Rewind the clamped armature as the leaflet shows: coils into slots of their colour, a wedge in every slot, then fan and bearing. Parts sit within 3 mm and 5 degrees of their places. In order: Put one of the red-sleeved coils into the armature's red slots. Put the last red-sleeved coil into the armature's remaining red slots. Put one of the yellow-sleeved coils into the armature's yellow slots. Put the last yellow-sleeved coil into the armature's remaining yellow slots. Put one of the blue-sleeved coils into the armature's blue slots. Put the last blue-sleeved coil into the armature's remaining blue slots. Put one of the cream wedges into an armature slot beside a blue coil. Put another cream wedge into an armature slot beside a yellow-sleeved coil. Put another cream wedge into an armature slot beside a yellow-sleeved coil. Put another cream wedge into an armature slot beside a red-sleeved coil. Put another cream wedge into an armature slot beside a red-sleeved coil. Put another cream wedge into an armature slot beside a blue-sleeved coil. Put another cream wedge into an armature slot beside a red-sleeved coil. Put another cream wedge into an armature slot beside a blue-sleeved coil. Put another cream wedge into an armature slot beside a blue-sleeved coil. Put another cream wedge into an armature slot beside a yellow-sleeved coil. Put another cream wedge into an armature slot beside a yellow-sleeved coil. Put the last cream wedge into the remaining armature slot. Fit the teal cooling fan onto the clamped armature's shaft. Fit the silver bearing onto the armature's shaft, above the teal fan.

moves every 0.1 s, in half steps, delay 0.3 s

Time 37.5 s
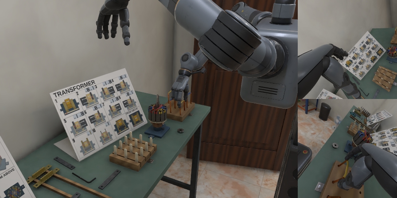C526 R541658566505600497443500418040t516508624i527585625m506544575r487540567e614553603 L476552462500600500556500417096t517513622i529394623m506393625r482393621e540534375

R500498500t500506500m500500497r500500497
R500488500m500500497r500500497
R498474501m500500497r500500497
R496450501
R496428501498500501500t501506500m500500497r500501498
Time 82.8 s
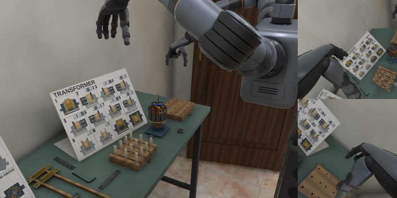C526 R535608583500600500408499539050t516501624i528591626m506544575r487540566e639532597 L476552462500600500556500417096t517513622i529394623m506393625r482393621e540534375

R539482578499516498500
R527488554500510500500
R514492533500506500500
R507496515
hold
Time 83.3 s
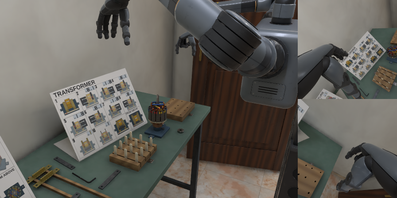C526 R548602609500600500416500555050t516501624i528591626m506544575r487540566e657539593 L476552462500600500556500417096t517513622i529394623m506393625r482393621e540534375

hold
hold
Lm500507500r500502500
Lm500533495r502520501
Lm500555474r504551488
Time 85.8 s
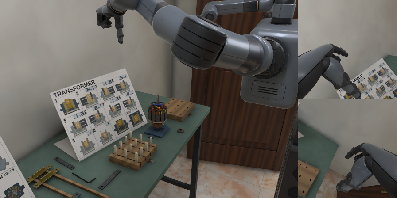C526 R550601614500600500418500557050t516501624i528591626m506544575r487540566e659540592 L466555501490591541560538430071t517513622i529395623m506456575r487459567e527537384

R500498500 L532518557530530509500e482502522
L536522543522534510500e484498522
L539528532509534510500e486492523
L531532520497528511500e488488523
L526538511487526512500e491482524
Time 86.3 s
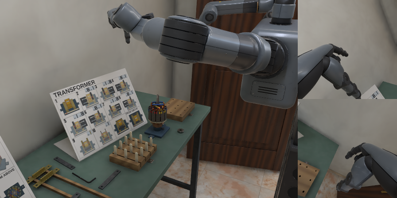C526 R550601614500600500418500557050t516501624i528591626m506544575r487540566e659541592 L474558523497573568540563434071t517513622i529395623m506456575r487459567e520538392

L524546503479524513500e494476523
L521558493474522510500e496476522
L517564482469518509500e498476521
L513570473465516509500e500476519
L506570465463514507500e500476519
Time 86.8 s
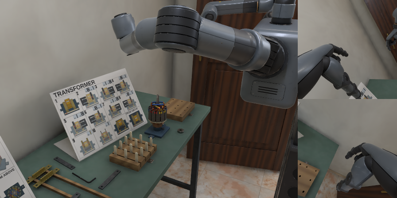C526 R550601614500600500418500557050t516501624i528591626m506544575r487540566e659540592 L482569526506580560514559420071t517513622i529395623m506456575r487459567e517534398

L500568458462510506500e502476518
L494564454462508506500e503478516
L491558450464506507500e503480516
L489546451468502506500e504480511
L488536454472500504500e503484510
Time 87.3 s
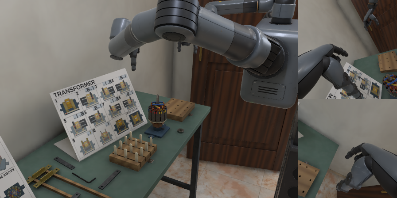C526 R550601614500600500418500557050t516501624i528591626m506544575r487540566e659540592 L484589516505595530500530404071t517513622i529395623m506456575r487459567e517528403

L488530462476500503500e503488510
L489522472482498503500
L494512481489500504500
L498504492
hold
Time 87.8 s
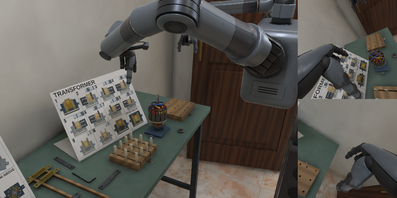C526 R550601614500600500418500557050t516501624i528591626m506544575r487540566e659540592 L481600503501600503498504400071t517513622i529395623m506456575r487459567e518524406

hold
L500502500499498498500t500499500i500501501
L498516501499498496500t500494502i499511502e492510502
L496536499498496492500t500489502i498517502e482530503
L491568499498494486500t500486501i499513500e471550509
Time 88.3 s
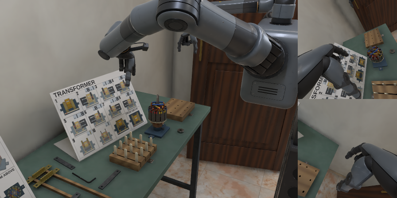C526 R550601614500600500418500557050t516501624i528591626m506544575r487540566e659541592 L480601501500600500498500400071t517513622i529395624m506456575r487459567e518523406

L487596498496492480500t500489500i499509499e464558520
L485612498495490478500t500491499i499510499
L487614500496490480500t500489500i499512500
L492616500497492484500t500487500i499512500
L494614500498494488500t500489500i499512500
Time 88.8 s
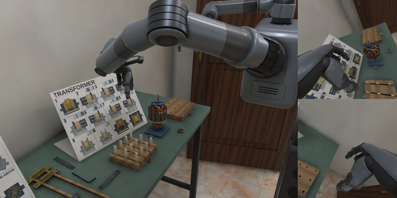C526 R550601614500600500418500557050t516501624i528591626m506544575r487540566e659540592 L479618501513599497503496400046t517497624i527414625m506456575r487459567e513532409

L495604497500494492500t500491500i500507500
L497586497501496496500t500493500i500504500
L498560501t500492500i500503500
L500534500t500496499i499508499m500500499r500500499
L500516500t499500500i500501500
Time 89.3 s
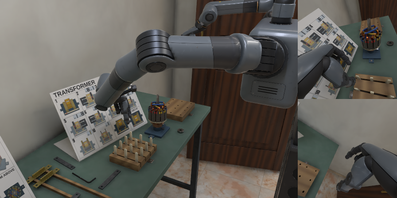C526 R550601614500600500418500557050t516501624i528591626m506544575r487540566e659540592 L477649500526596495509493401021t517481624i526431625m506456575r487459567e505551418

Lt500499500i500501500
Lt501488498i500509498m500500498r500500498
Lt500498500i500499500m500500501r500501500
L502500499t500500501i500499501m500500501
L506510498t499499501i500501501r500500501
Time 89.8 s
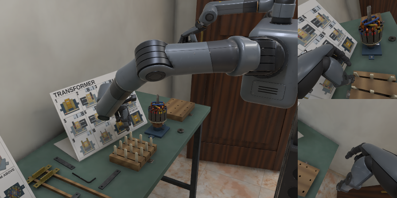C526 R550601614500600500418500557050t516501624i528591626m506544575r487540566e659540592 L477656500526596496509493401014t517476623i525435624m506456574r487459566e505558420

L512522498500502500500i500503500
L512532498t500494500i500505500
L506534500t500495500i499504500
L502528499t500495500i499504500
L500516500t500495500i500505500
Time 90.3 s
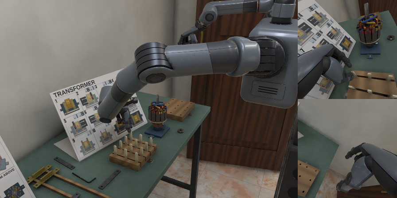C526 R550601614500600500418500557050t516501624i528591626m506544575r487540566e659540592 L479659500526596496508493401006t517470624i525439625m506456575r487460566e505559419

L502508499t500495500i499505500
L502502499t500495500i499505500
Lt500499499i500503499
Lt501495498i500505498m500500499r500500499
Lt501492497i499508496m500500497r500500497
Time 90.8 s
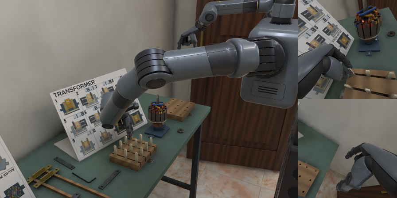C526 R550601614500600500418500557050t516501624i528591626m506544575r487540566e659540592 L479664500526596496508493401000t517463624i524446625m506456575r487460567e504564420

Li499507497
L500496500t502492497m500500497r500500497
L500486500t502492498m500500497r500500497
L500472500m500500497r500500497
L500448500m500500497r500500497
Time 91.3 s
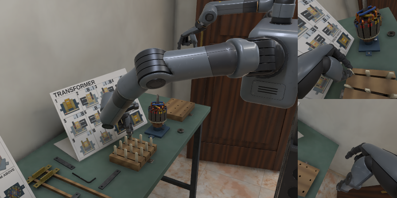C526 R550601614500600500418500557050t516501624i528591626m506544575r487540566e659540592 L479664500526596496508493401000t516461623i524447624m506456572r487460563e504563420

L502422499
L503396501500502500500m500500497r500499497
L506382505500506500500
L514380519500514500500m500500497r500499498
L523388535499526498500
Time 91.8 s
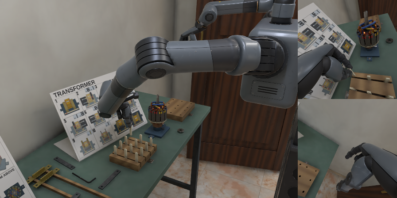C526 R550601614500600500418500557050t516501624i528591626m506544575r487540566e659540592 L479650500526597496508494401000t516461623i524447625m506456568r487459559e505555418

L537412553499542498500
L549442569497554499500m500499499r500499499
L554474580497560499500e488500596
L557496583499562498500
L551516570500556500500
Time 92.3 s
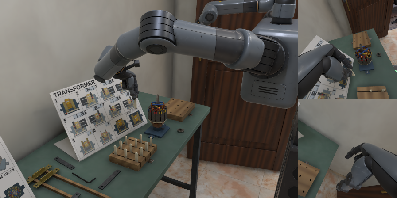C526 R550601613500600500418500557050t516501624i528591626m506544575r487540566e659540592 L486622509524597490483494402000t516461623i524447625m506456564r487458557e507539419

L542528556500544500500
L525530532500526500500
L508526512500510500500
L503516501
hold
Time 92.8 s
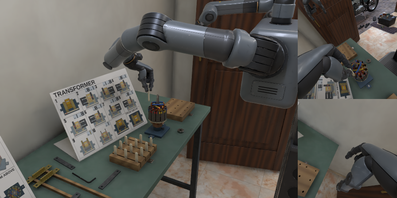C526 R551601614500600500418500557050t516501624i528591626m506544575r487540566e659540592 L499624527516596479438493422000t516461623i524447625m506455564r486457556e505544445

hold
L500500500
hold
L499502498
L501504497501498502500
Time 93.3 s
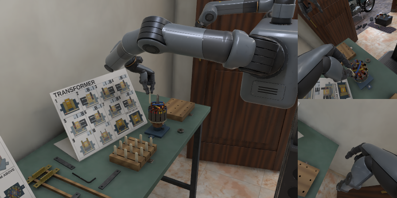C526 R550601614500600500418500557050t516501624i528591626m506544575r487540566e659540592 L499627528516596478436493423000t516461623i524447625m506455564r486457556e506547448

L501508497t503493498i499508497
L500508500
L500510500
L500512500
L500512500
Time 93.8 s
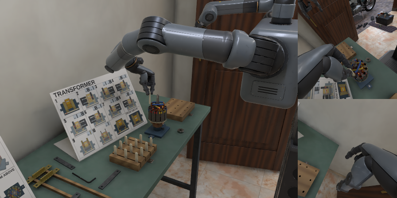C526 R550601614500600500418500557050t516501624i528591626m506544575r487540566e659540592 L499628528515597479437493423000t516461623i524447625m506455564r486457556e505547448

L500512500
L499510498
L502510499
L500510500
L500512500
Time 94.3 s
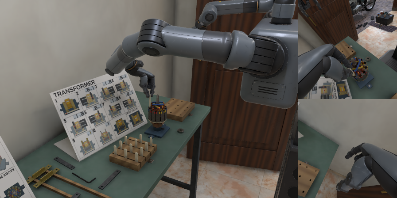C526 R550601614500600500418500557050t516501624i528591626m506544575r487540566e659540592 L499631528515596479437493423000t517461623i524447625m506455564r486457556e505549448

L500512500
L500512500
L500510500
L502510499
L500510500
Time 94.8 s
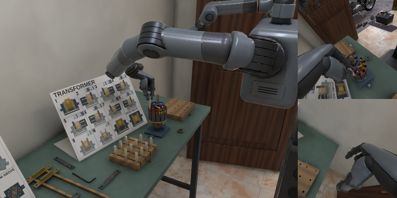C526 R550601614500600500418500557050t516501624i528591626m506544575r487540566e659540592 L499634528515596479437493423000t517461623i524447625m506455564r486457556e505551449

L500510500
L500510500
L500512500
hold
L502504499
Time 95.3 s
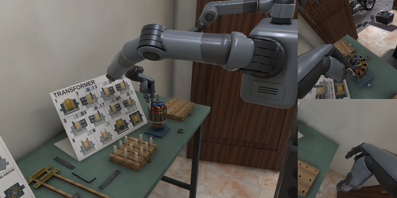C526 R550601614500600500418500557050t516501624i528591626m506544575r487540566e659540592 L499637528515597479437493423000t517461623i524447625m506455564r486457556e505553449

hold
hold
L500498500i499507498
L500496500t501497499i500503499
Lt500501500i500500499
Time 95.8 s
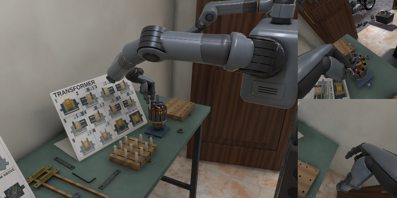C526 R550601614500600500418500557050t516501624i528591626m506544575r487540566e659540592 L500639528515597479437493423000t517461623i524447625m506455564r486457556e505554450

L499496498t500501500i500499500
L499484498t500501500i500498500
L501468497500502500500t500502500i500498500
L500448492502516499500t500504500i500496500
L497440484504532501500t501509500i501491500m500501505r500502504
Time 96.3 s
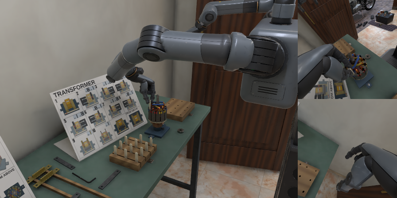C526 R550601614500600500418500557050t516501624i528591626m506544575r487540566e659540592 L499638528515597479437493423000t516463624i524445625m506455564r486457556e505553449

L496460474509552501500t501509500i501490500m500500506r500501505
L496490466511570501500m500500506r500500506
L492508461512578498500t500503500m500500505r500501506e504510528
L492516461511578496500m500501505r500501505
L492518461511578496500
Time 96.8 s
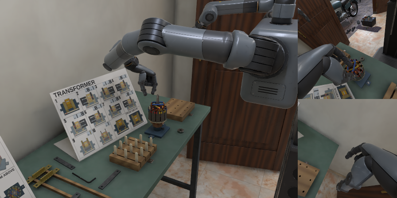C526 R551601614500600500418500557050t516501624i528591626m506544575r487540566e659540592 L499626523508598481417496445010t517472624i525435625m506455569r487459560e505548449

L492520461511578495500
L493520463508578493500r500500501
L492520461506578492500
L492522461505578490500
L492526461505580488500
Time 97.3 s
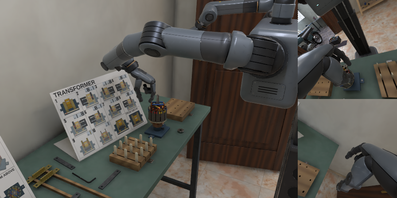C526 R550601614500600500418500557050t516501624i528591626m506544575r487540566e659540592 L496630513501599490401503516012t517474624i525433625m506456574r487459566e507551454

L493530463503578489500
L491534463501576489500
L491540463499576490500e507494521
L492548467496574489500
L494556473495560491500
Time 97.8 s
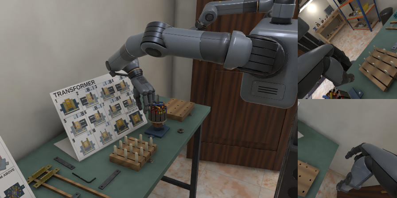C526 R550601614500600500418500557050t516501624i528591626m506544575r487540566e659540592 L494637502506600492439510578013t517474624i525433625m506456574r487460567e508553458

L495562478496544495500
L498552488499526498500
L499532496500512500500
L499514498
hold
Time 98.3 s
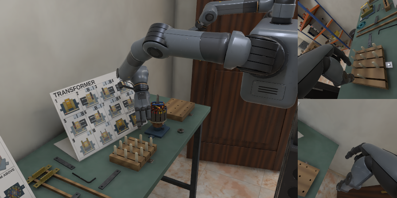C526 R550601614500600500418500557050t516501624i528591626m506544575r487540566e659540592 L492652495509599486490515598013t517474624i525433625m506456574r487460567e509555463

L500500500
hold
L500502500t500497500i500502500
L500512500t500495500i500505500
L499524498t500495500
L499532498t500495500i500505500
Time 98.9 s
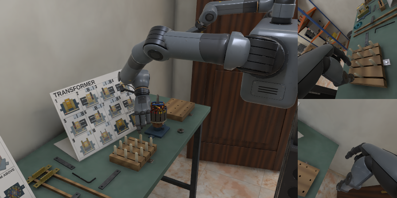C526 R550601614500600500418500557050t516501624i528591626m506544575r487540566e659540592 L492655494508599485493515599012t517474624i525433625m506456574r487460567e510557464

L500534500t500496500i500505500
L500526500t500496500i500505500
L502516499t500495500i500505500
Lt500495500i500505500
Lt500495500i500505500
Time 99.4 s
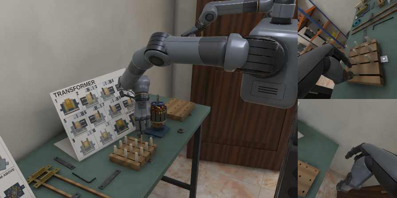C526 R550601614500600500418500557050t516501624i528591626m506544575r487540566e659540592 L491662494508599485493515599001t517466624i525441625m506456574r487460567e511562465

Li500505500
Lt500496498i499505498r500500499
Lt501493497i499508496m500500497r500500497
Lt501492497
L500498500t502491497i500508497m500500497r500500497
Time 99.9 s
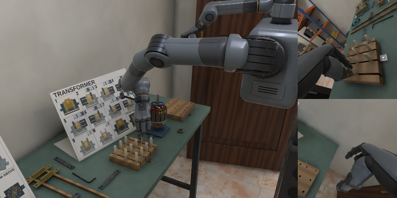C526 R550601614500600500418500557050t516501624i528591626m506544575r487540566e659540592 L492663494508599485493515599000t517462624i524446626m506456574r487460567e511564465

L500488500m500500497r500500497
L500472500t502492498m500500497r500500497
L500448500m500500497r500500497
L500424500
L501400502500502500500m500500497r500499497
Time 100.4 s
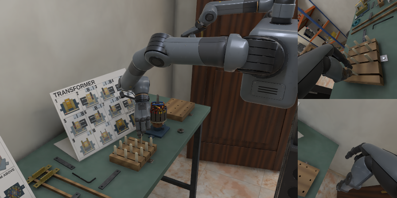C526 R550601614500600500418500557050t516501624i528591626m506544575r487540566e659540592 L492661494508599485493515599000t516461623i524447625m506456570r487459562e511563465

L502386506500510500500
L506388519500526500500e513416496
L510398532499542498500i499509497m500499498r500499498
L512420546497556499500
L515444554498566501500
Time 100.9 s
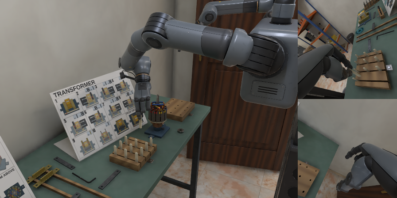C526 R550601614500600500418500557050t516501624i528591626m506544575r487540566e659540592 L492636495507599486499514599000t516461623i524446625m506456566r487459558e509546460

L516466558498570501500
L514480558500574500500
L513490557500574500500
L516494558500574500500e524470516
L516498558500574500500
